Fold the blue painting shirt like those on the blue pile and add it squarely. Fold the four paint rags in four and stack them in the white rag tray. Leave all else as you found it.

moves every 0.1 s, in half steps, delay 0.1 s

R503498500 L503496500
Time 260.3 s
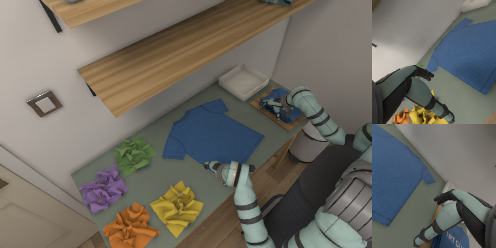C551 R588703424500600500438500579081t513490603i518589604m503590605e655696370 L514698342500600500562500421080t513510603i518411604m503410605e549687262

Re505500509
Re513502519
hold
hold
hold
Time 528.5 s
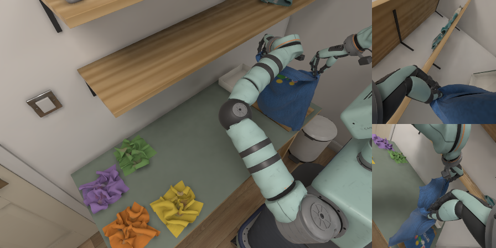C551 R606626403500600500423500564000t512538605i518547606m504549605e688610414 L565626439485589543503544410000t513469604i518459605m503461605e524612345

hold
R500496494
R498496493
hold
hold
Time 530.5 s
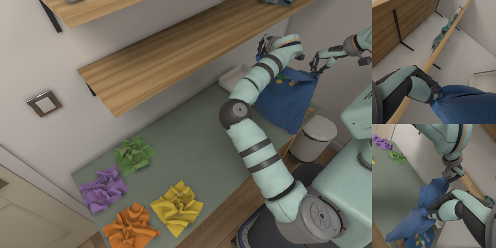C551 R606626402500600500423500564000t511539605i519547606m504549605e688610414 L565626440485589543503544410000t513469604i518459605m503461605e524612345

hold
hold
R497508497502500501500 L499508502
R493520502 L499520507503500500500
R488534505503500503500 L495532512507500501500
R481544505505500504500 L490542515507500501500
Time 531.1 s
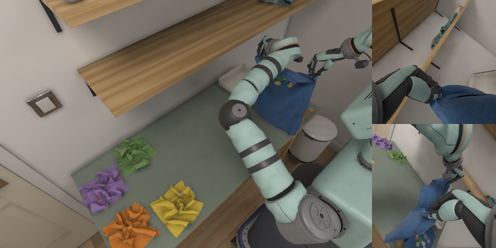C551 R605631403499600501423499564000t511539605i519547606m504549605e688612415 L565631442484588545503546411000t513469604i518459605m503461605e523615346

R469548503503500505500 L480550517500496497500
R459550499503500505500 L472554515491494495500e499528510
R457550492 L468552507488494495500e495520503
R455546486504500501500e426546558 L466550497487492497500
R457542480503500500500e378610583 L466544490488490495500e495512503
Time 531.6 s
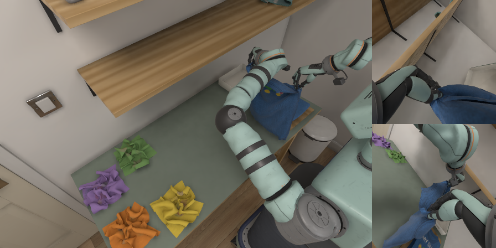C551 R594646403496600504423494564000t511539605i519547606m504549605e677618423 L558646445485591538510539409000t513469604i518459605m503461605e521621347

R461540481e345664576 L468540489490490497500e488518498
R461540481497502500500e335678541 L467538483490490497500
R457538477497500503500e367634506 L463540479487490497500
R452536467e416570492 L458538472487490497500
R454540461500500500500e442534491 L457538467487488497500
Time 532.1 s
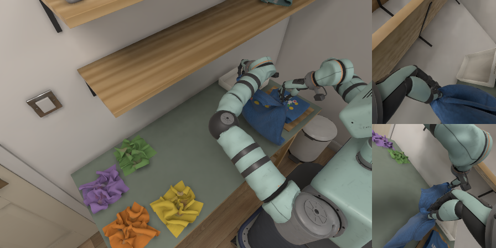C551 R582657398495600502423495564000t511539605i519547606m504549605e641652432 L548658440486596526520528406000t513469604i518459605m503461605e516625345

R454540464498500499500e451526490 L456538468488488498500
R455542467e454526490 L455542470487488497500
R453542469497500500500e458524488 L455542470487488497500
R455540467496500502500e462524486 L458540470490490497500
R457540464495498503500e464528483 L459540468492490501500
